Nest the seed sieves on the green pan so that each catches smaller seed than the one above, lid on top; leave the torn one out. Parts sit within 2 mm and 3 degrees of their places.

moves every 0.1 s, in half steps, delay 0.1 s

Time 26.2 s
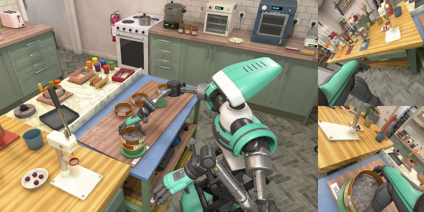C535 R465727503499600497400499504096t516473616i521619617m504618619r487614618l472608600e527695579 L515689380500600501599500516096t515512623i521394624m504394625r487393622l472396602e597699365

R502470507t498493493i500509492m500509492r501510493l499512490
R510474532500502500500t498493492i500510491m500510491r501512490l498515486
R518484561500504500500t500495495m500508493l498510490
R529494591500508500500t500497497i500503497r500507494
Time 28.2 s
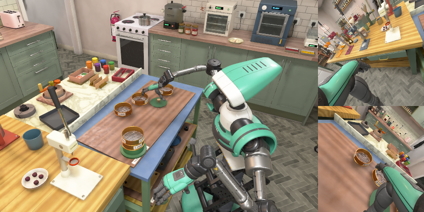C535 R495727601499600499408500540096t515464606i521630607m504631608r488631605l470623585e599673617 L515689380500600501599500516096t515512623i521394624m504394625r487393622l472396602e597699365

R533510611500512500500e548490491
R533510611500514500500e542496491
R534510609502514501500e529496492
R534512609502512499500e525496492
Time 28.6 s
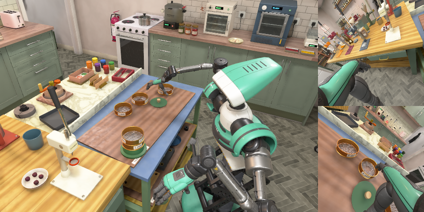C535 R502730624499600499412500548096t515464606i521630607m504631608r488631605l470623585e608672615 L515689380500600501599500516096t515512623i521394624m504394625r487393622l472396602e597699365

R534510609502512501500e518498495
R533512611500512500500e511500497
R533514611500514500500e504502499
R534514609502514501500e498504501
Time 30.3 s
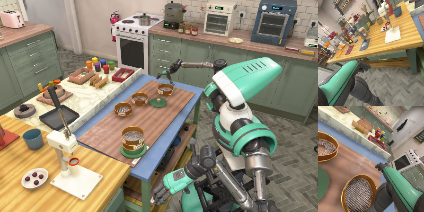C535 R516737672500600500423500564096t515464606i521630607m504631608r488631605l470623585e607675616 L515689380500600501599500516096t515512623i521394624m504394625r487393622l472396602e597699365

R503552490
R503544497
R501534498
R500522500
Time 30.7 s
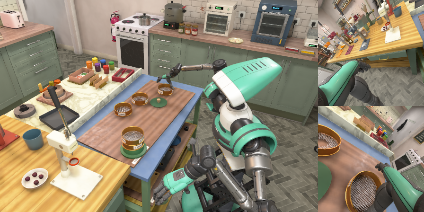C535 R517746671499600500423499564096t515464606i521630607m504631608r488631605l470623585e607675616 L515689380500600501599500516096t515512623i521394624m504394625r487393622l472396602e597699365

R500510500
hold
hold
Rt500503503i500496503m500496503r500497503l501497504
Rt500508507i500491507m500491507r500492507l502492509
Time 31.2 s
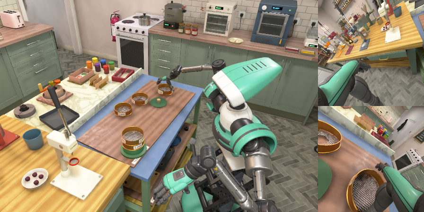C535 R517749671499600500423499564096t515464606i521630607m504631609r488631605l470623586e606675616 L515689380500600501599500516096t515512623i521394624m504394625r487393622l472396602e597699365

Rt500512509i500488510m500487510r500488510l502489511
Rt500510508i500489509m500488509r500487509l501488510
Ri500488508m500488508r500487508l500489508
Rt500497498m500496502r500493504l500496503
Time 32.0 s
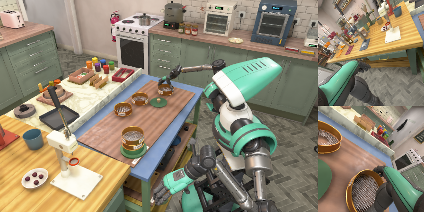C535 R517749671499600501423499564096t515473615i521615619m504616619r488613619l473607600e606675616 L515689380500600501599500516096t515512623i521394624m504394625r487393622l472396602e597699365

R499494498t500516506i500486506m500489505r500495502l499498501
R495486495t499514505m500488505r500493502
R495474488t497514504m500488504l499499501
R493462473500498500500e516496496
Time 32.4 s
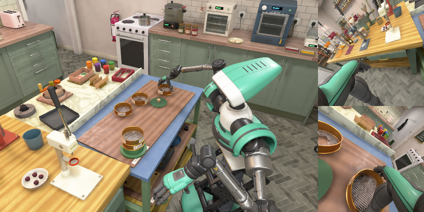C535 R516748670500600500423500564096t517476617i521616619m504616621r487611619l473603603e607675616 L515689380500600501599500516096t515512623i521394624m504394625r487393622l472396602e597699365

R490454456502496501500
R480448432501492502500
R472448413499488502500t496514504r501496501
R469450402499488502500e514490494
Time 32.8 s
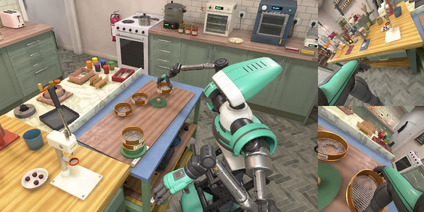C535 R514740661499600501421498561096t516477617i521616619m504616621r487612619l472605602e610673615 L515689380500600501599500516096t515512623i521394624m504394625r487393622l472396602e597699365

R468456398499488502500e512494495
R469462396501486502500t495514504e501496498
R467464395501486502500e496496501
R467466395499488502500e489500503
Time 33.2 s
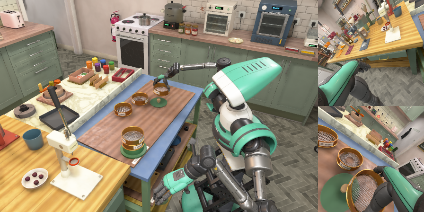C535 R507730638497600502415497553096t516477617i521616619m504616621r488612619l472605602e612671614 L515689380500600501599500516096t515512623i521394624m504394625r487393622l472396602e597699365

R467468395499488502500e482502505
R468472393499486502500t496513504i499487505m501489503r501495502e475504508
R468470393499486502500e466508509
R468472393499488502500
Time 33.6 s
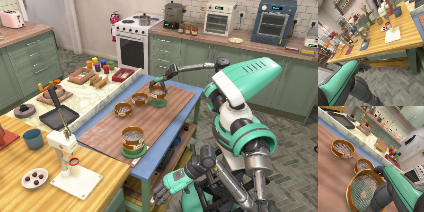C535 R500724616495600502411495545096t515477617i521616619m504616621r488612619l472605602e607671615 L515689380500600501599500516096t515512623i521394624m504394625r487393622l472396602e597699365

R467474395501488502500t496513504i499488504r501494502
R468474393501486502500
R468476393499486502500
R468476393499488502500
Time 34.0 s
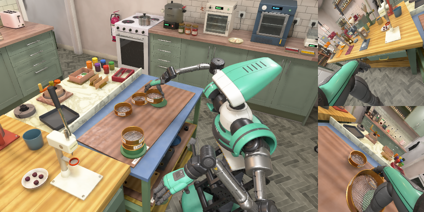C535 R493719594494600502407493537096t515476617i521616619m505616621r488611619l472605602e596674617 L515689380500600501599500516096t515512623i521394624m504394625r487393622l472396602e597699365

R468476393499488502500
R468478393501488502500t496513504r501493502
R466480393501486502500
R466480391501486502500
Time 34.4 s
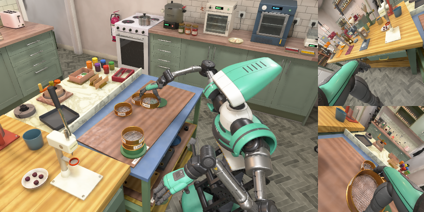C535 R486715572492600502405492529096t515476617i521615619m505615621r488611619l472605602e577680617 L515689380500600501599500516096t515512623i521394624m504394625r487393622l472396602e597699365

R468480391499486502500
R468480393499488502500e392534457
R468480393501488502500e396526450
R468482391501488502500
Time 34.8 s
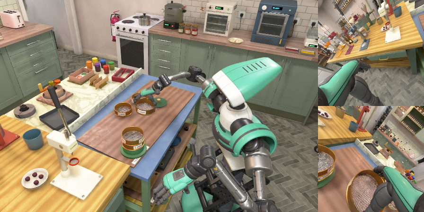C535 R480712552491600501403491521096t515476617i521615619m505615621r488611619l472605602e560687611 L515689380500600500599500516096t515512623i521394624m504394625r487393622l472396602e597699365

R468484391501486502500
R466486391501486502500t496512504i499490504r501492502
R468486393501488502500
R472490407499490504500
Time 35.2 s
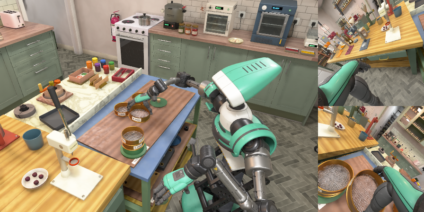C535 R472708526489599502401489510096t515476617i521615619m505615621r488611619l472605602e536691593 L515689380500600500599500516096t515512623i521394624m504394625r487393622l472396602e597699365

R479494426499490504500
R485498448
R491500466499496502500
R496502484
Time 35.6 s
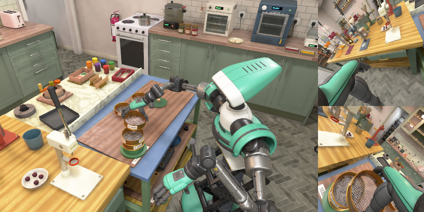C535 R467708512488599501401488505096t515476617i521615619m505615621r488611619l472605602e529692584 L515689380500600501599500516096t515512623i521394624m504394625r487393622l472396602e597699365

hold
R502498501t497512503i499491503m500490502
hold
R501498498
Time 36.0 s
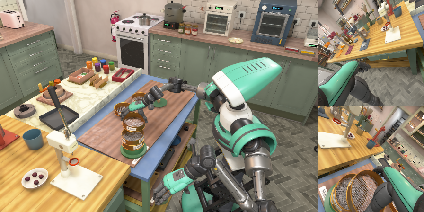C535 R467708511488599501401488504096t515476617i521615619m504615621r488611619l472605602e529692584 L515689380500600501599500516096t515512623i521394624m504394625r487393622l472396602e597699365

R497504481
R492512460496498501500
R492518460493498502500
R495524474493498502500t495510503m500488503r501491503
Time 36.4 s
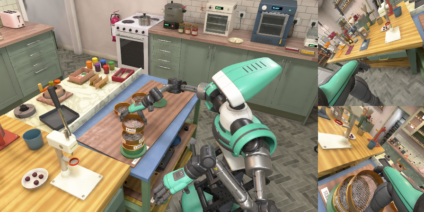C535 R466710506487599499401487504096t516477617i521616618m504616621r488611619l472605602e527693580 L515689380500600501599500516096t515512623i521394624m504394625r487393622l472396602e597700365

R499524487
R501522496
R504516501501500498500
R504508501499500496500t494510503m501489502r502491503
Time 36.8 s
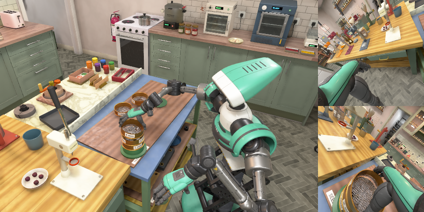C535 R465716503487599496401487504096t516476617i521615619m504615621r487611620l472605602e528695580 L515689380500600501599500516096t515512623i521394624m504394625r487393622l472396602e597700365

R502504501500500492500
R498504499499500489500
R496504501499500489500i500491504r501490503
R496504501499500489500
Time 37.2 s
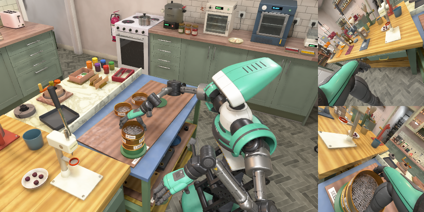C535 R466717503493600496400493504096t515476617i521615619m504615621r488611620l472605602e527695579 L515689380500600501599500516096t515512623i521394624m504394625r487393622l472396602e597699365

R496506501500500492500
R498506501502500494500
hold
hold
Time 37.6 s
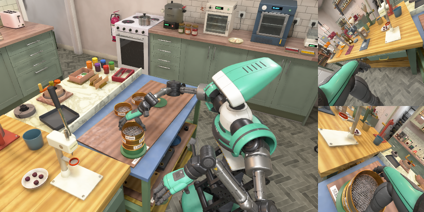C535 R465718503498600496400498504096t515476617i521615619m504615621r488611620l472605602e526695578 L515689380500600501599500516096t515512623i521394624m504394625r487393622l472396602e597699365

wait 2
R500500500t496510503i499492503
R498498499
R498500499
hold
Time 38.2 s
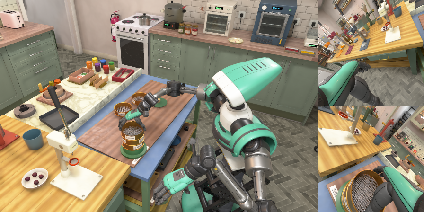C535 R465719503498600496400498504096t515476617i521615619m504615621r488611620l472605602e526695578 L515689380500600501599500516096t515512623i521394624m504394625r487393622l472396602e597700365

R502502501
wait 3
Rt499505503i500496502m500494502r501495502
R500500500t500501500i500500501m500500501r500500501
Rt500500499i500501499m500501499r500501499l500501499
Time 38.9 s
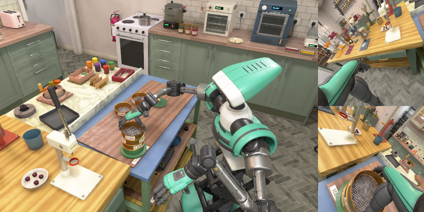C535 R465718503498600496400498504096t515474617i521616619m504615621r488611620l472605602e526695578 L515689380500600501599500516096t515512623i521394624m504394625r487393622l472396602e597700365

R500498500t499499499i500501498m500502498r500502499l500502499
R500492500t499498498i500502498m500502498r500502498l500504497
R500484500t498497498i500503498m500502498r500502498l499506496
R500474500498500499500t499494495i500507495m500507494r500509493l500511492
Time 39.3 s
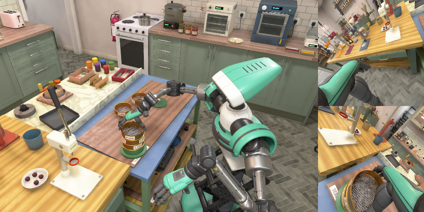C535 R465718503498600496400498504096t515473615i521618617m504618620r487613619l472606601e526695578 L515689380500600501599500516096t515512623i521394624m504394625r487393622l472396602e597700365

R499468504t501492493i500510491m500512490r500512490l497518484
R492468527t501493492i500509491m500510491r500515488
R484474558502502501500t501496495m500506494
R476490587i500502498l499504495
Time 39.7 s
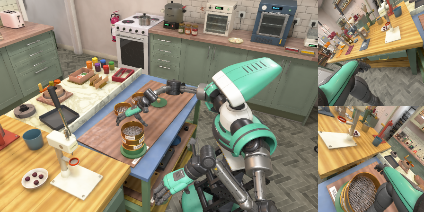C535 R464712505498600496400499504096t515465608i521628609m504629610r487626609l470621588e526693578 L515689380500600501599500516096t515512623i521394624m504394625r487393622l472396602e597699365

R471502602501504498500r500501499
R469512610501504498500
R469516610500504500500
R470520608502504501500
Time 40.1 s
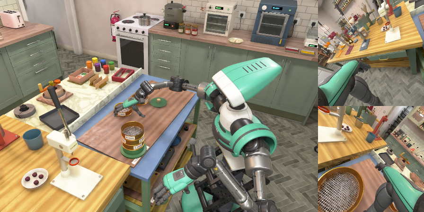C535 R458712528499600497400499506096t515463606i521630607m504631608r487631605l470624585e535692592 L515689380500600501599500516096t515512623i521394624m504394625r487393622l472396602e597700365

R470522608502504501500
R468524607502504501500
R470526608502506501500
R470528608502506501500
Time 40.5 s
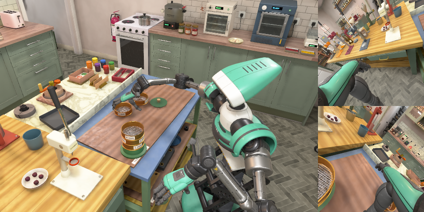C535 R452717547499600498400499509096t515463606i521630607m504631608r487631605l470624585e541692598 L515689380500600501599500516096t515512623i521394624m504394625r487393622l472396602e597700365

R470530606
R470530606501504498500
R470532606502504499500
R471536604502506501500
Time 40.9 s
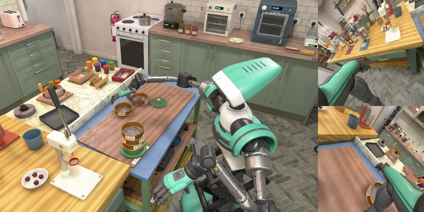C535 R445724573500600499401501512096t515463606i521630607m504631608r487631605l470624585e546693602 L515689380500600501599500516096t515512623i521394624m504394625r487393622l472396602e597700365

R472540600
R475540589502504501500
R480538571
R485534546502502501500
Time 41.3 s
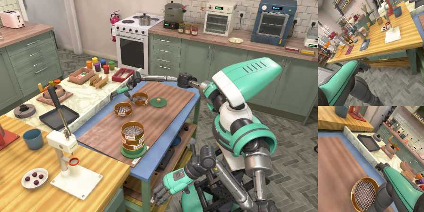C535 R439732593500600500401500515096t515463606i521630607m504631608r487631605l470624585e546694602 L515689380500600501599500516096t515512623i521394624m504394625r487393622l472396602e597700365

R492528527502502501500
R497514512
R499504504
hold
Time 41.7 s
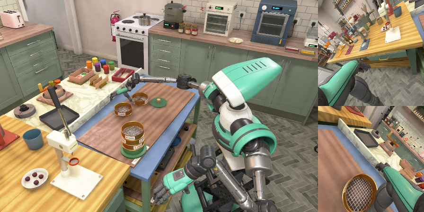C535 R438737598501600500401501516096t515463606i521630607m504631608r487631605l470624585e545695601 L515689380500600501599500516096t515512623i521394624m504394625r487393622l472396602e597700365

hold
hold
R501524498
R502548494499500502500
R502556494
